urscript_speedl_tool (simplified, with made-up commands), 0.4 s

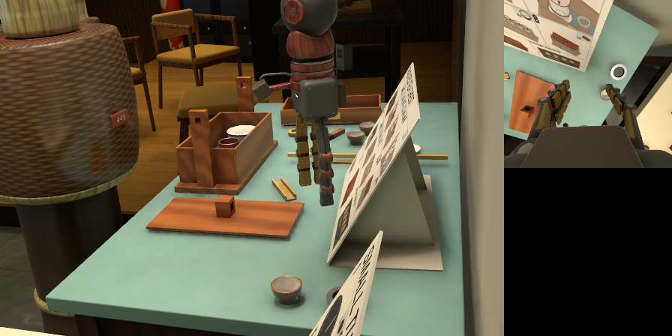R 77 370 879, 1 100 1, 15 0 -99, 77. Base. Camera 1313, -3 35 93, 100 9 0

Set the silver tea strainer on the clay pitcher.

speedl(in_tool([0.020, 0.189, 0.055, 0.00, -0.01, 0.70]), a=5)
rq_move(106)
set_base([0.000, 0.000, 0.000])
